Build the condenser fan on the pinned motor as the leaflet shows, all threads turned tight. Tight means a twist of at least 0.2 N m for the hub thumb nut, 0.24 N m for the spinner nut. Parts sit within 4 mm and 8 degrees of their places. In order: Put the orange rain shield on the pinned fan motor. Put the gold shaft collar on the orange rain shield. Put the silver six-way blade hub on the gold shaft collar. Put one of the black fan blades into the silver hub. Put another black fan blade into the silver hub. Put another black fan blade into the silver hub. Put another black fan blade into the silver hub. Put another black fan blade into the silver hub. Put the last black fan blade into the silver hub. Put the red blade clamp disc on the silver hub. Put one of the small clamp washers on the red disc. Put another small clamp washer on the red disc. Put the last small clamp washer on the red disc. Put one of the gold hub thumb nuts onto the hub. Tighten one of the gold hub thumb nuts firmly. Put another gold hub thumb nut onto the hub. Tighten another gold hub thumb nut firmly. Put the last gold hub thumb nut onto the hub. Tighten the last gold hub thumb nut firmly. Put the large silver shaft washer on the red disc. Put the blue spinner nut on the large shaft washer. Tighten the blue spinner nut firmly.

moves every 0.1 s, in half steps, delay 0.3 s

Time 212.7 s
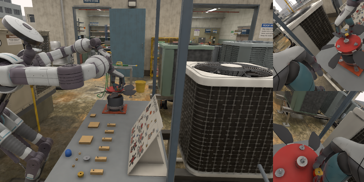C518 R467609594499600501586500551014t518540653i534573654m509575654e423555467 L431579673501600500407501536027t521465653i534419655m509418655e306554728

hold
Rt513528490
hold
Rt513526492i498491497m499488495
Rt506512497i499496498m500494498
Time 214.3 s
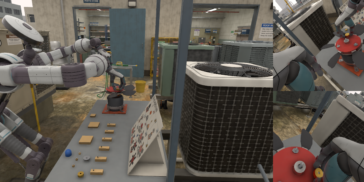C518 R466609594501600499596500529024t516534653i534578654m509581655e424555470 L430579673501600500407501536027t521465653i534419655m509418655e306554728

R502500498502454502500t500511498i499495498m500497498
Rt500515497i498493497m500495498
R500500500502494500500t500513496
Ri498491497m500494498
hold
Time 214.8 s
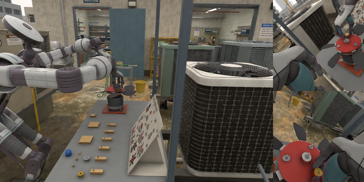C518 R467609594500600499554500584017t522537654i534575656m509575654e422559462 L430579673501600500407501536027t521465653i534419655m509418655e306554728

Rt500512497
R500498500500502500500t500516496i498490497m499493498
R500498500500516500500t501525492i498486495m499489496
R500500500500532500500t502528490i497484494m499488494e502482506
R500500500500548500500t502528490m499487494
R500500500500556500500t504525492i497487496m500489495
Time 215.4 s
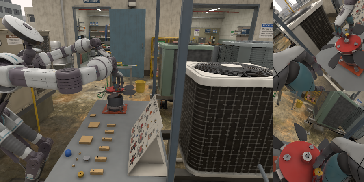C518 R467609594500600500552499585015t522538653i534575655m509574654e422559462 L431579673501600500407501536027t521465653i534419655m509418655e306554728

R500500498500562500500t506527491i497486495m500487495
R502500498500562500500t509529490m499486494e510478533
R504500498498556500500
R504498498498546500500t512529490
R504500498498528500500
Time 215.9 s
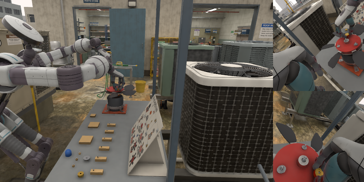C518 R466609594500600501581500558014t515539653i534572655m509576654e422556465 L430579673501600500407501536027t521465653i534419655m509418655e306554728

hold
R506498496500504500500t515530490
hold
hold
Rt511521494i498491497m500489495
